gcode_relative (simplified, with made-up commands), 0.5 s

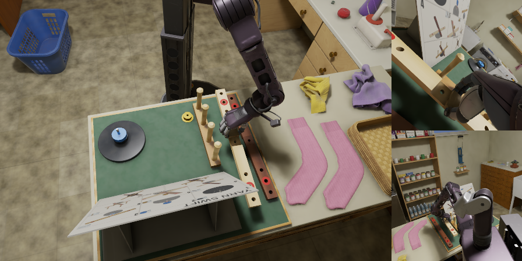R 214 -572 934, 0 -1 -100, -89 -45 1, 30, tips 14 14 104, 18 57 105, 4 57 105, -10 56 102, -23 54 92. Base. Camera 144 -1026 1678, -6 51 -86, 98 20 4

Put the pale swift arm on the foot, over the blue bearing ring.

G91 G1 X-26.6 Y55.7 Z104.1 A0.0 B0.0 C0.0 S15.5
M100 (middle) 0.3 -1.0 -0.2
M100 (ring) -0.4 1.4 0.6
M100 (little) -0.1 -2.6 -1.0
